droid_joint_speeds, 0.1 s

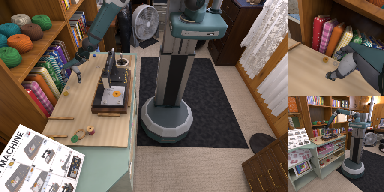R joints 71 69 72 -5 29, 327 -675 969, 33 -6 -94, -7 -100 4, 66, tips 15 7 125, 21 87 126, 4 87 126. Torso joints 837. Base. Camera 996 -268 1606, -66 1 -75, -1 100 2

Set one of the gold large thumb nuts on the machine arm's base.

[0.00, 0.00, 0.00, 0.00, 0.00, 0.32, 0.000, 0.000, 0.000, 0.000, 0.000, 0.000, 0.000, 0.000, 0.000, 0.000, 0.245, 0.000, 0.00]
